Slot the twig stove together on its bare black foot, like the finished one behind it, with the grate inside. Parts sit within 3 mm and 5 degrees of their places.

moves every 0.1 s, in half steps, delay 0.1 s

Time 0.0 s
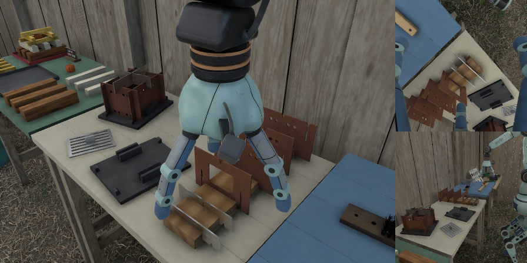C533 R505569326500600500411500546142t500418647i571541647m429541647e449473269

hold
R500502500
Re503490503
R500502500e508480508
Re510470511
Re512466512
Re514462513
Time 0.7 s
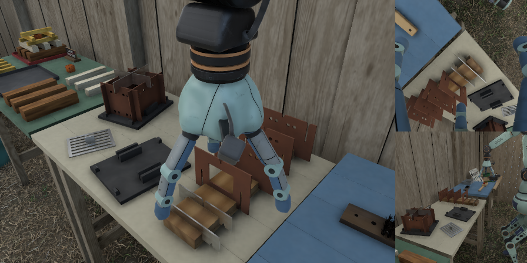C533 R505569326500600500411500546142t500418647i571541647m429541647e450470270

Re513464514
R500500500e512466512
R498500499e510474511
R498498499e506482507
Re503492503
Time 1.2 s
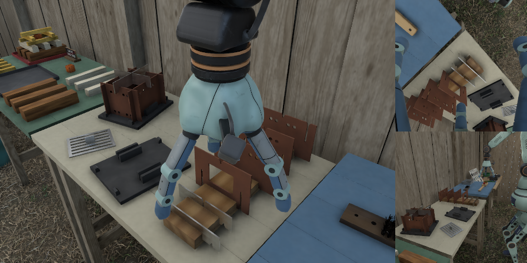C533 R505569326500600500411500546142t500418647i571541647m429541647e454459274

hold
hold
hold
hold
hold
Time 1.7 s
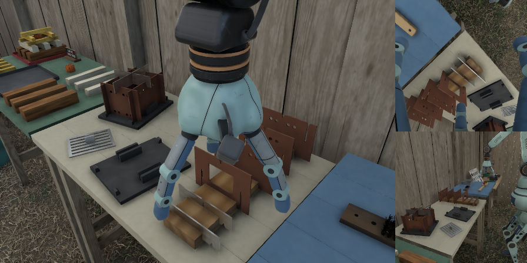C533 R505569326500600500411500546142t500418647i571541647m429541647e454459274

hold
B501500498
B502500497
R502500501 B504500496
B504499495
B505499494
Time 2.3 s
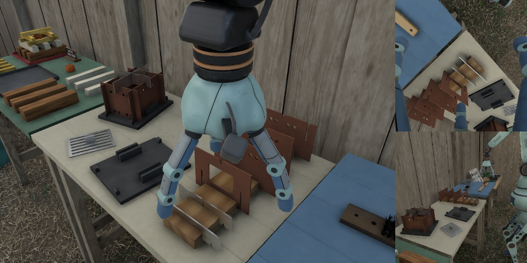C533 R506569326500600500412500547142t500418647i571541647m429541647e455459275

B506500493
B507500492
B507499491
B507499490
B508499489
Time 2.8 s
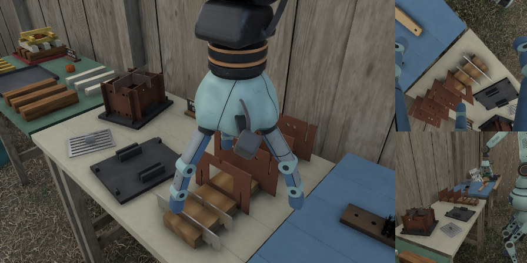C533 R510569327500600500413500550142t500418647i571541647m429541647e458459278

B509499488
B510499488
B510499488
B510499487
B510499486
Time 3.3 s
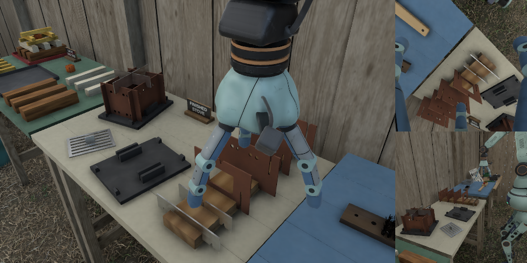C533 R516569329500600500416500554142t500418647i571541647m429541647e461459282

B510499486
B511499487
B511499487
B510499487
B510499487
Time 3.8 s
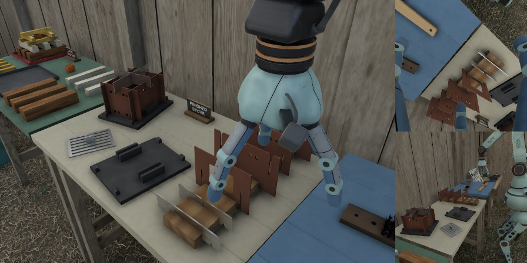C533 R522569330500600500419500558142t500418647i571541647m429541647e465459285

B510499487
B510500488
B509500489
B508499489
B508499489
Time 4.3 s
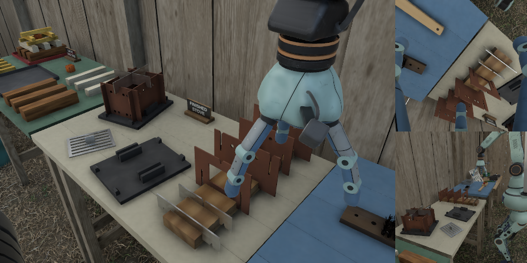C533 R528569331500600500422500562142t500418647i571541647m429541647e469459289

B507499490
B507499492
B506500493
B505500494
B504500494
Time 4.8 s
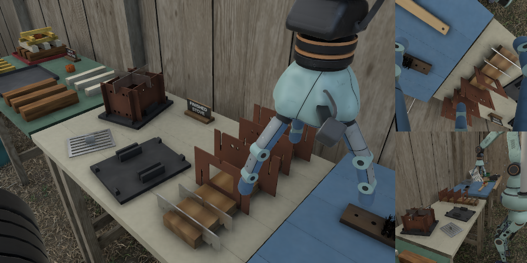C533 R533569331500600500424500565142t500418647i571541647m429541647e472459292

B503499495
B503499497
B502500498
hold
hold
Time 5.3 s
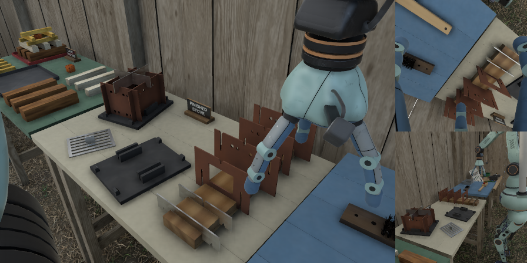C533 R534569331500600500424500565142t500418647i571541647m429541647e473459292

hold
hold
hold
hold
hold
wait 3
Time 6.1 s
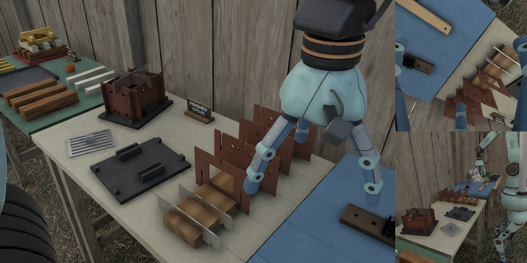C533 R534569331500600500424500565142t500418647i571541647m429541647e473459292

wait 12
B500502500
B500507500
B499514500
B498521500
B498527500
B498531500
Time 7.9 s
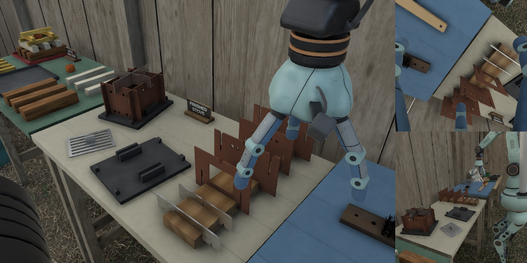C533 R530569334500600500424500565142t500418647i571541647m429541647e468459296

B499531500
B499529500
B499525500
B499519500
B499511500
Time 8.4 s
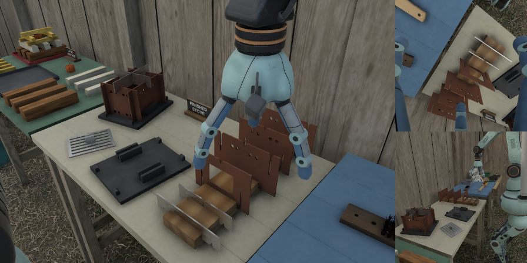C533 R516569345500600500424500565142t500418647i571541647m429541647e454459307

B499505500
B501504500
B503509500
B505516500
B507522500
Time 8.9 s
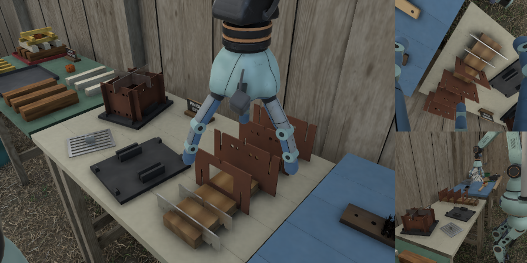C533 R513569348500600500424500565142t500418647i571541647m429541647e451459311

B508527500
B509531500
B510533501
B510534501
B510533500
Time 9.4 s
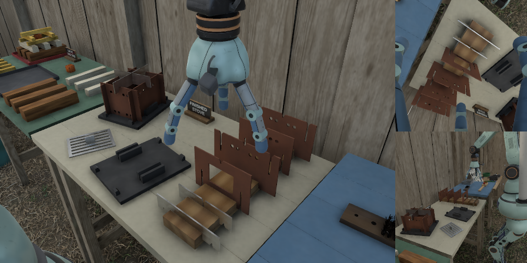C533 R504569363500600500424500565142t500418647i571541647m429541647e442459326

B509531500
B509528500
B508525500
B506520500
B504513500
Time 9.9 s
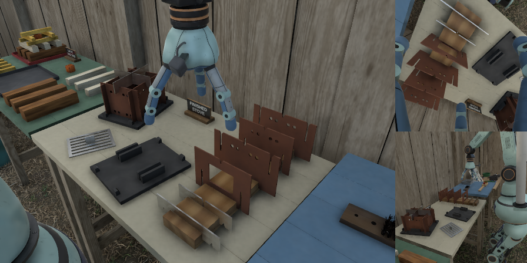C533 R495569376500600500424500565142t500418647i571541647m429541647e434459337

B502506500
hold
hold
hold
hold
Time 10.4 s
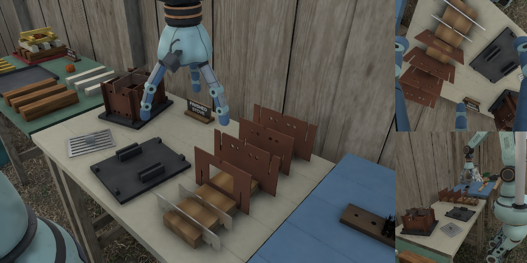C533 R493569379500600500424500565142t500418647i571541647m429541647e432459340

hold
hold
R486508512t500505500i495497500m505497500
R469516526500502500500t500512500i490494500m510494500
R451526542500506500500i490494500m510494500
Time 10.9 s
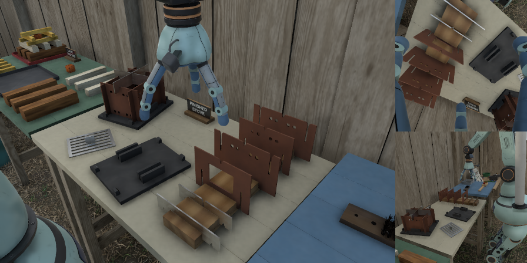C533 R492570380500600500424500565142t500419647i570540647m430540647e432459341

R440534555500508500500t500509499i491495499m509495499
R427540562500510500500t500506500i491495500m509495500
R421542568502514501500t500506500i490495500m510495500
R417544571502516501500t500506500i490494500m510494500
R419546572502516501500t500507500i490494500m510494500
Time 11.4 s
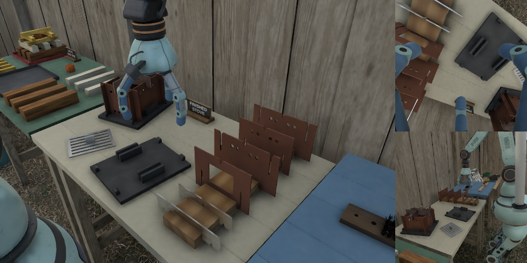C533 R473581397501600500432501573108t500435647i552530647m448530647e434461348

R420546570502516501500t500508500i490494500m510494500
R417546571502518501500t500508500i490494500m510494500
R417544571501518503500t500508500i490494500m510494500
R416546573501516503500t500508500i490494500m510494500
R419546572502516501500t500509500i489494500m511494500
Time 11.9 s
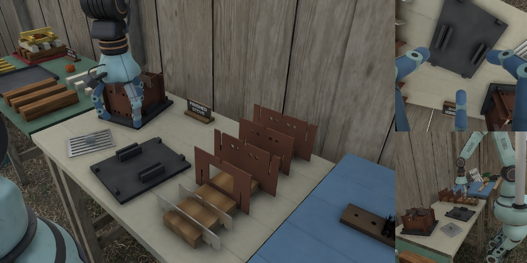C533 R451593417501600499444501583077t500447647i538522647m462522647e434466365

R419546572504516502500t500511500i489494500m511494500
R419546572502516501500t500512500i495497500m505497500
R419546572502514501500t500512500i495497500m505497500
R419546572501512503500t500512500
R423548567501510503500t500503499i494496498m506496498
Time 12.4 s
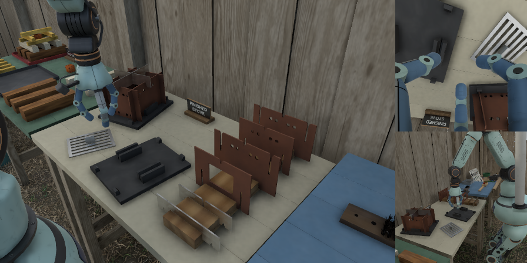C533 R431604434501600499456501590051t500462647i527516647m473516647e429474381

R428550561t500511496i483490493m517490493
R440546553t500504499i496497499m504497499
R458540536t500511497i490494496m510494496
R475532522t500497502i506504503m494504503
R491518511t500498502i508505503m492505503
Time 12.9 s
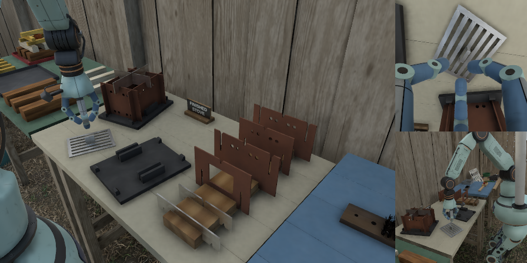C533 R413618450500600499460501591023t500476644i515508643m485508643e420488398

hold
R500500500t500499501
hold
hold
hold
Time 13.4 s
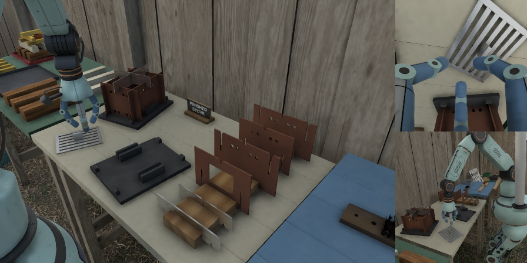C533 R412619451500600500460500591040t500472647i524514647m476514647e420489398

R494508508500502500500t500505500i496498500m504498500
R487516516
R488524512501502498500t500505500i495497500m505497500
R496530505t500505500i495497500m505497500
R500534500502500501500t500505500i495497500m505497500
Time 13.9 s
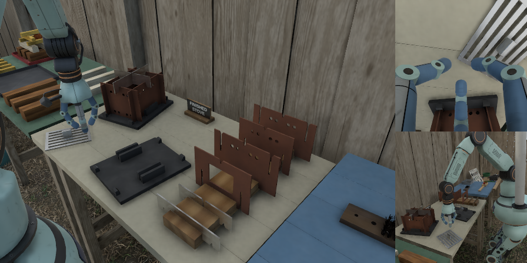C533 R410623453501600500461501592030t500477647i520512647m480512647e418493402

R501536498t500505500i495497500m505497500
R502532496t500505500i495497500m505497500
R502524496t500505500i495497500m505497500
R502512496t500505500i495497500m505497500
Rt500505500i495497500m505497500
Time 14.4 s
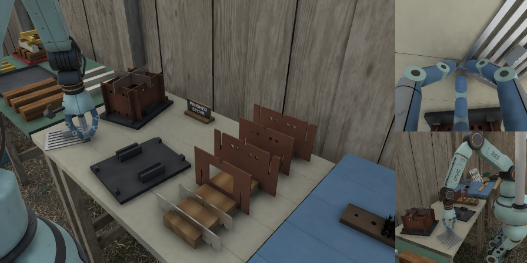C533 R410631453500600500461500592014t500485647i513507647m487507647e418497405

Rt500505500i495497500m505497500
Rt500505500i495497500m505497500
Rt500505500i495497500m505497500
Rt500505500i495497499m505497499
Rt500503499i495497498m505497498
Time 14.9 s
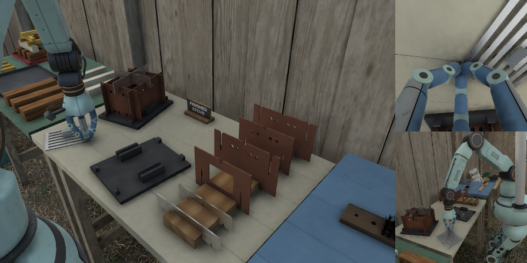C533 R410631452500600500461500592000t500492647i507504648m493504648e418497405

Rt500505497i493496496m507496496
Rt500505497i493496496m507496496
Ri493496496m507496496
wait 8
R491488505t500502498i496497497m504497497
R483476508t500493500i505503499m495503499
R476470509500502500500t500484500i515509499m485509499
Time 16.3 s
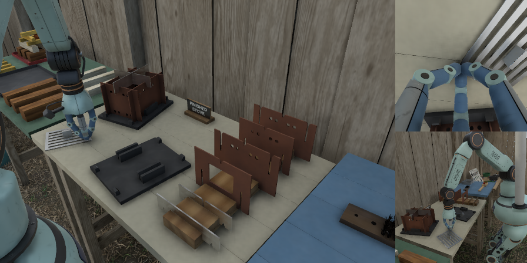C533 R408629453500600500461500592001t500491647i507504647m493504647e417496404

R473470512t500483500i518511500m482511500
R471472516500502500500t500486500
R470476515500502500500
R468480514500504500500i503502500m497502500
R465482515
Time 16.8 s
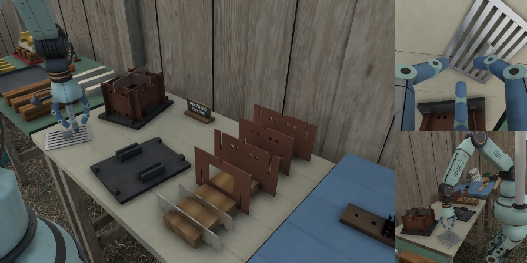C533 R400622457500600501463500593041t500472647i525514647m475514647e413494402

R462486517
R462492517499502502500
R467496516
R472498514
R483498508500500500500
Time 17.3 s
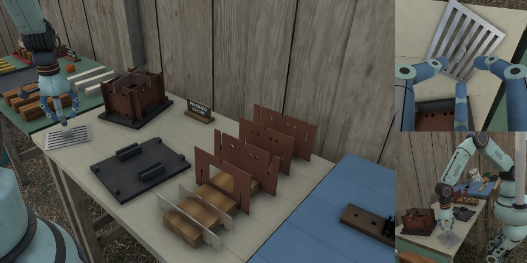C533 R391619461500600500464500593041t500472647i525514647m475514647e408496403

hold
R500500500
hold
R500504500t500505500i495497500m505497500
R505522498
R509540495t500505500i495497500m505497500
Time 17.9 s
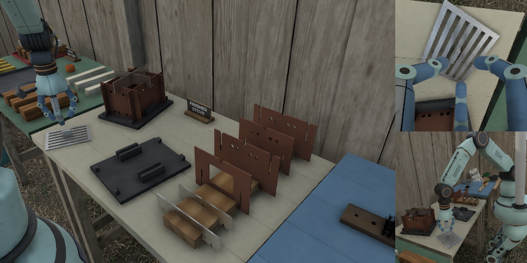C533 R390619462500600500464500593039t500473647i524514647m476514647e408496403

R506546496t500505500i495497500m505497500
R503540497t500505500i495497500m505497500
R502532496t500505500i495497500m505497500
R500522496t500505500i495497500m505497500
R499512497t500505500i495497500m505497500
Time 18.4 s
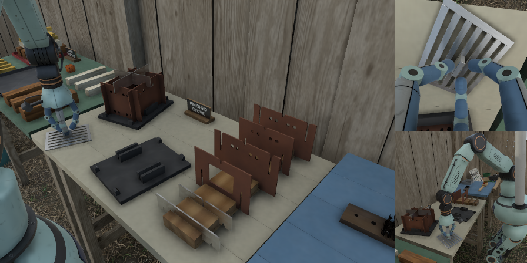C533 R392631461500600500464500593020t500482647i516509647m484509647e407502408

R500504500t500505500i495497500m505497500
Rt500505500i495497500m505497500
Rt500500499i498499499m506497499
R500500500m506496499
Rt500500499m506495499
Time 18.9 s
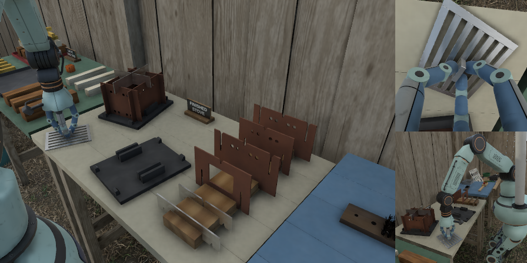C533 R392631461500600500464500593011t500485647i511507647m490507648e407503408

Rt500504499i496497498m504497498
Rt500510496i489493494m510493493
Rt500515492i483490489m516489487
Rt500516491i483489488m517488486
Rt500516492i485490490
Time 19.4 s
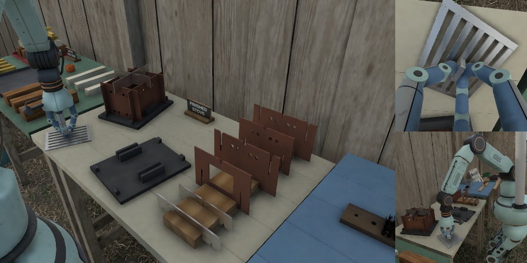C533 R392632461500600500464500593003t500486646i507505645m495505646e407503408

Rm515488488
Ri485490490
Ri484490489
R500498500
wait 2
R501476498
R503454497500498500500
R517436490500496500500m516489488
R535428478498492499500
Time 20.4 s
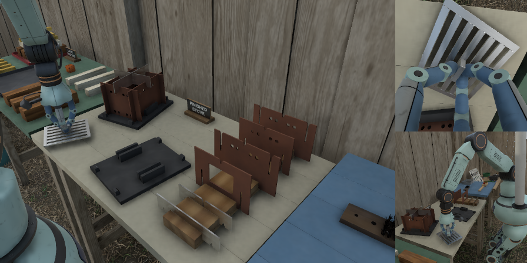C533 R392625460500600500464500593003t500486647i506505645m495505646e408499406

R557436464498490499500
R575454452498488499500
R585472445498486499500
R588488442497484497500
R591496441497484497500
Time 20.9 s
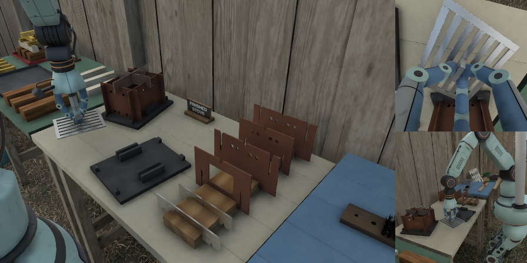C533 R413613446501600499452501588003t500486647i506505645m495505646e420483393

R593498442496484498500
R593498442496484498500
R591498441498484499500
R590500438498486499500
R589504440499490497500
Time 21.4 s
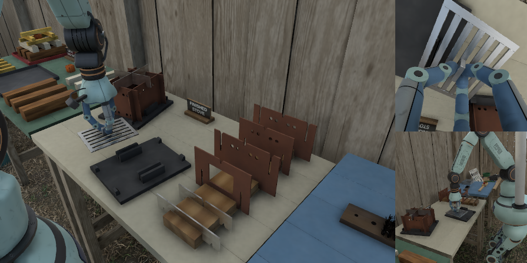C533 R436613431501600498440502580003t500486647i506505645m495505646e431478386

R584512447499494497500
R574520454498496499500
R551528467
R527528483499500497500
R509518493
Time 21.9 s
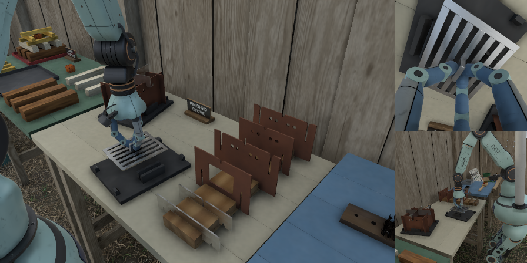C533 R455619419502600497437503577003t500486647i506505645m495505646e443479383

hold
hold
hold
R503502499496500498500
R505508498
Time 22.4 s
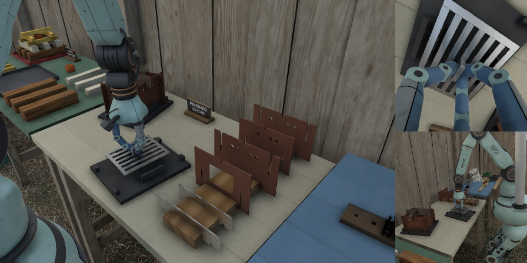C533 R456620418503600496437505577003t500486647i506505645m495505646e443480384

R503508499498500499500
R500506500498500499500
R500504500
R500506500
R500506500
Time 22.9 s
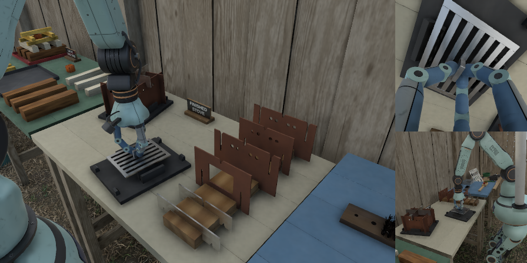C533 R456622418503600495437506577003t500486647i506505645m495505646e443481386

R500504500
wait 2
Rt500513493i487491491m513491490
Rt500502497i499498497m500498496
R500498500t500490499i513506501m486506500
R500494500t500486500i518509502m481509501
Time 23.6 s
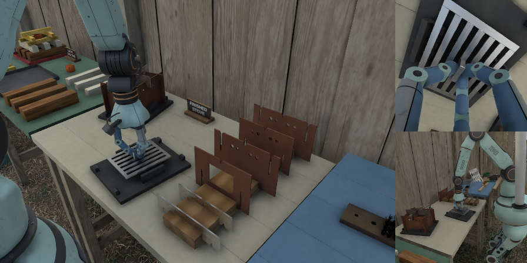C533 R456623418504600495437506577008t500483646i508506644m492506644e444482387

R500480500t500486501i518509503m482509503
R501466498500502500500t500493501i510506502
R504444500500510500500i504502500m496502500
R512424498502520501500t500501500
R527414494502534501500
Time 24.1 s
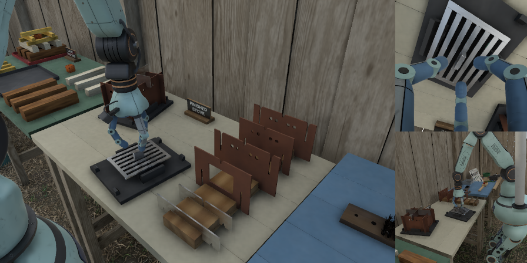C533 R457611418503600495443506582041t500471647i524514647m476514647e441475378

R543418490502548501500
R563434486503556499500
R575452482501558498500
R584472482501560498500
R587486481503562499500
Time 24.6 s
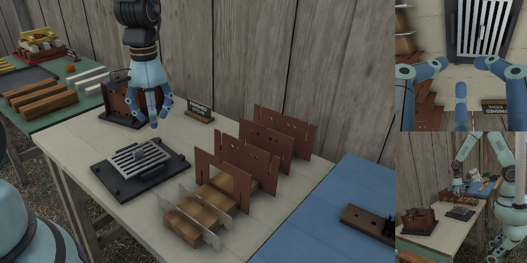C533 R472595414501600496485504599041t500472647i525514646m475514646e442469366

R590496478503562499500
R592500479503562499500
R595502478503562499500
R597500476503560499500
R602502476501556498500
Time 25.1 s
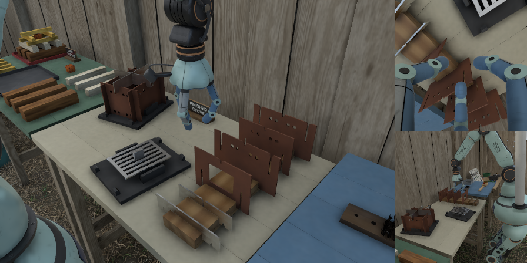C533 R500594408499600499549501587041t500472647i525514646m475514646e455472364

R604504475501548498500
R593508477501528498500
R580514482501512498500
R556518487
R532520492
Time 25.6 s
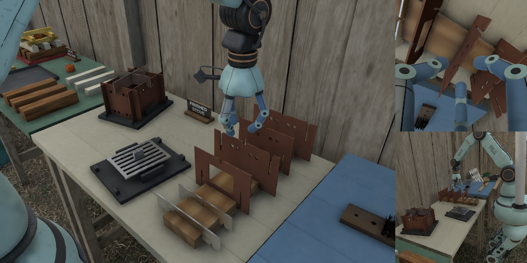C533 R523596402499600500569500573041t500472647i525514646m475514646e468480365

R514514497
R504504500
hold
hold
hold
hold
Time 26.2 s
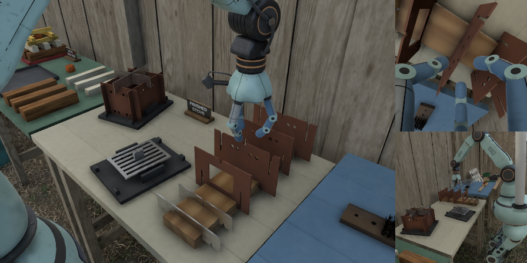C533 R525598402500600500568500573041t500472647i525514646m475514646e469481365

hold
R499502502
hold
R500500500
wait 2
R501516498t500505500i496498500m504498500
R501530498500502500500
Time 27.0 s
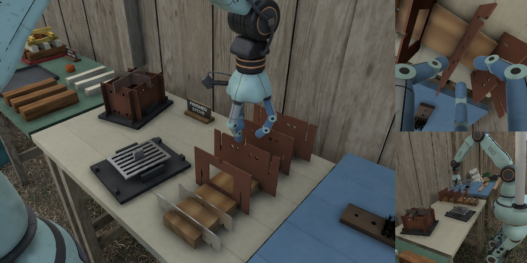C533 R525600401500600500568500573039t500473647i524514646m476514646e470482366

R501538498t500505500i496498500
R501536498t500505500i496498500m504498500
R499532497t500505500i496498500m504498500
R497524497t500505500i496498500m504498500
R496512498t500505500i496498500m504498500
